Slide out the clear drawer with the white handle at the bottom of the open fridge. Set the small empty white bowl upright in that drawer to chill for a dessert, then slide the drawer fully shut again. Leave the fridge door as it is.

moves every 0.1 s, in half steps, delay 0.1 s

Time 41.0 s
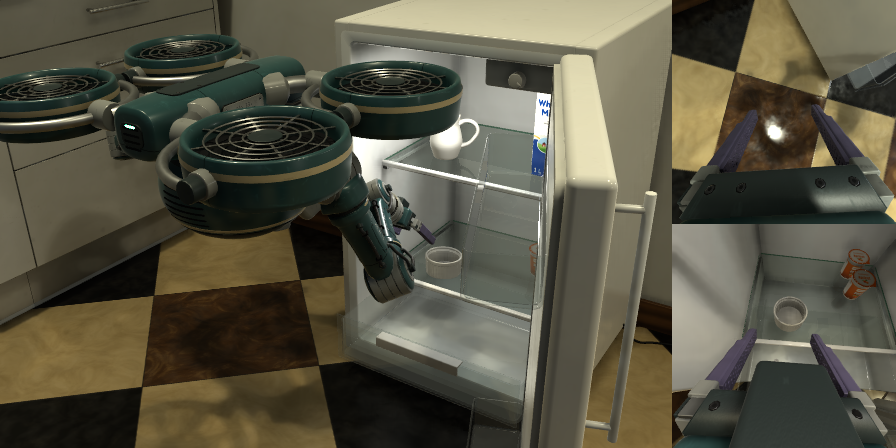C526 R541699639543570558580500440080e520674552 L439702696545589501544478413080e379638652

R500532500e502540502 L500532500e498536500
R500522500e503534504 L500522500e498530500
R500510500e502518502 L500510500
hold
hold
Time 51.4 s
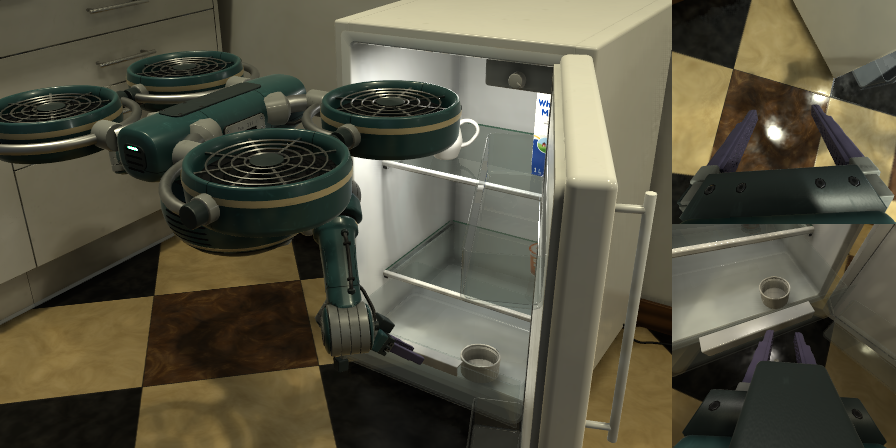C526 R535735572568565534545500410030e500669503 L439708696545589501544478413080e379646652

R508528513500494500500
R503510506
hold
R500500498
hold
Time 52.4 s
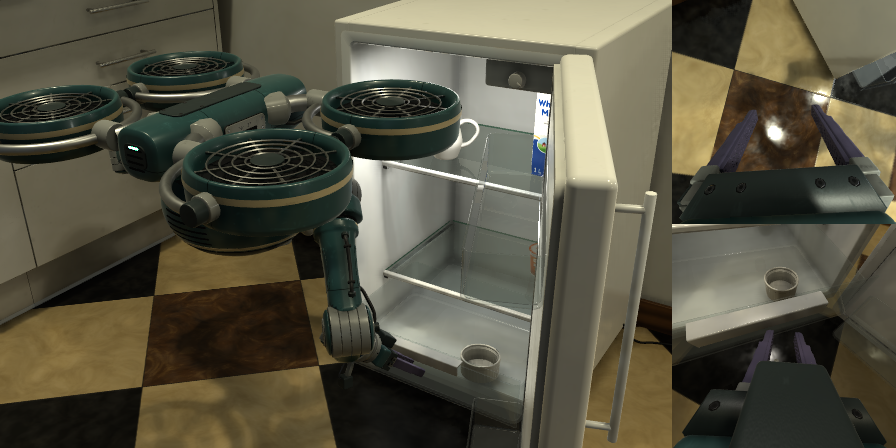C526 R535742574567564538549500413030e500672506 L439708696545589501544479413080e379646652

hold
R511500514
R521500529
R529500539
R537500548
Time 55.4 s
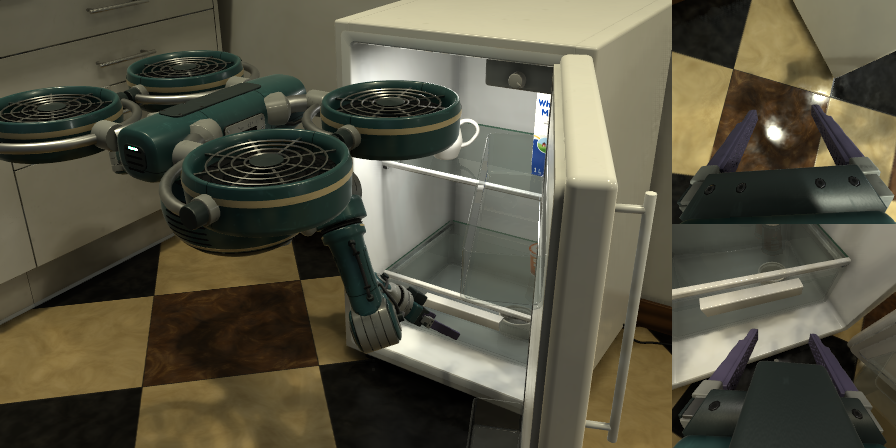C526 R553733597567564538549500413079e512680522 L439708696545589501544478413080e379646652

hold
hold
hold
hold
R500500500
hold
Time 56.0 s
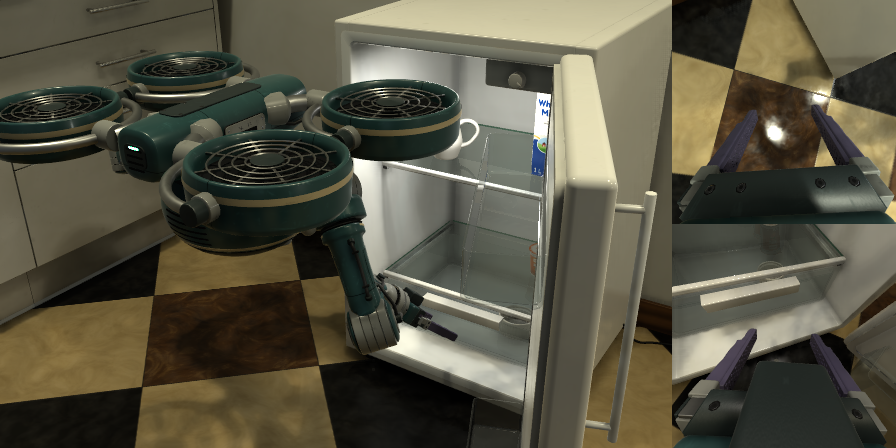C526 R551732596567564538549500413080e511679519 L439708696545589501544479413080e379646652

hold
hold
hold
hold
hold
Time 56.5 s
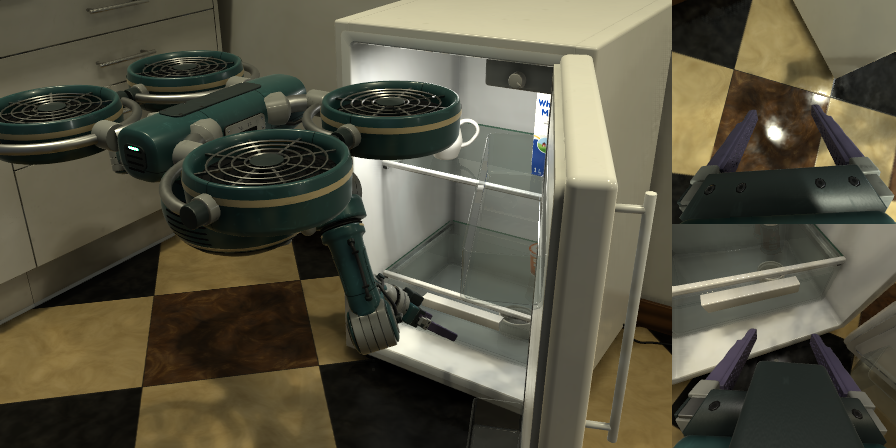C526 R551732595567564538549500413080e511679519 L439708696545589501544479413080e379646652

hold
hold
hold
hold
hold
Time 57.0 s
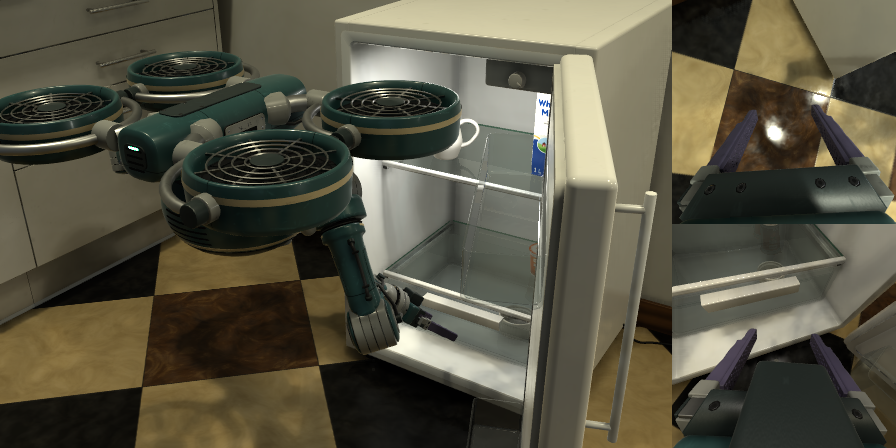C526 R551732596567564538549500413080e511679519 L439708696545589501544479413080e379646652

done
